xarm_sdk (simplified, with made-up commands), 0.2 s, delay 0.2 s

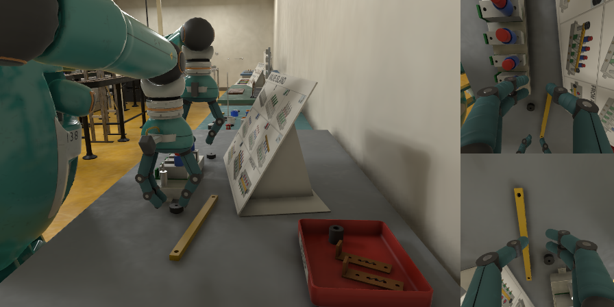R 344 -252 73, 0 1 -100, -91 41 0, 27, tips 0 -23 146, 12 21 147, -12 22 147. L 429 -26 127, -2 0 -100, 93 -38 -1, 27, tips 0 23 146, 12 -21 147, -12 -21 146. Base. Camera 321 -855 317, 21 94 -27, 98 -22 -2
right.set_servo_cartesian([343.7, -251.8, 72.6, 179.9, 0.5, -114.3])
right.set_gripper_position(183)
right.move_thumb(0.0, -22.8, 145.8)
right.move_index(11.5, 21.3, 146.7)
right.move_middle(-11.5, 21.6, 146.8)
left.set_servo_cartesian([429.0, -26.2, 126.5, -179.2, 0.6, 67.9])
left.set_gripper_position(180)
left.move_thumb(0.0, 22.5, 145.6)
left.move_index(11.5, -21.5, 146.7)
left.move_middle(-11.5, -21.2, 146.2)
base.move(0.0, 0.0, 0.0)

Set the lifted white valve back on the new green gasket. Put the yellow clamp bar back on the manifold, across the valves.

right.set_servo_cartesian([345.2, -318.2, 55.4, 180.2, 0.4, -116.2])
right.move_thumb(0.0, -22.9, 145.8)
right.move_index(11.5, 21.4, 146.7)
right.move_middle(-11.5, 21.1, 146.7)
left.set_servo_cartesian([435.6, -121.4, 71.2, -180.2, 0.5, 64.4])
left.set_gripper_position(185)
left.move_thumb(0.0, 23.5, 145.5)
left.move_index(11.5, -21.6, 146.7)
left.move_middle(-11.5, -21.3, 146.2)
base.move(-0.1, 0.0, 0.0)
